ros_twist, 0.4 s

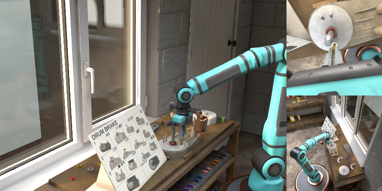R 400 335 823, 0 0 -100, 0 -100 0, 7. Base. Camera -382 1784 1564, 54 -78 -31, -82 -57 1

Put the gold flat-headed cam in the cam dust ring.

twist: {linear: {x: 0.002, y: 0.002, z: -0.021}, angular: {x: 0.00, y: 0.02, z: 0.00}}
gripper: {position: 0.000}
cmd_vel: {linear: {x: 0.000, y: 0.000}, angular: {z: 0.000}}
